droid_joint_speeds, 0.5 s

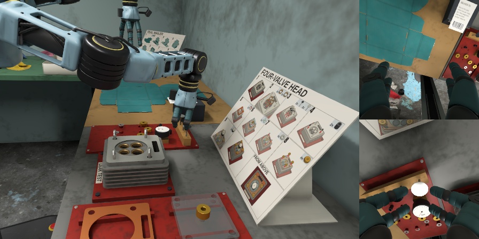R joints 63 40 -67 69 -107 90 -28, 551 -274 863, -7 5 -100, -60 -80 1, 34, tips 19 -25 109, 19 25 110, -19 25 109, -19 -25 109. L joints 104 32 -90 84 -79 99 -37, 518 135 1090, 0 0 -100, 0 -100 0, 112, tips 19 66 131, 19 -66 131, -19 -66 131, -19 66 131. Torso joints 714. Base. Camera 155 -934 1213, 47 80 -38, 87 -48 7

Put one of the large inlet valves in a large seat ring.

[0.00, 0.00, 0.00, -0.01, 0.00, 0.00, -0.01, 0.85, 0.000, 0.018, -0.002, 0.000, -0.018, -0.004, 0.000, -0.019, -0.002, 0.000, 0.018, -0.002, 0.00, -0.01, 0.00, -0.01, 0.00, 0.00, 0.00, 0.00, 0.000, 0.000, 0.000, 0.000, 0.000, 0.000, 0.000, 0.000, 0.000, 0.000, 0.000, 0.000, 0.000, 0.000, 0.000, 0.000]
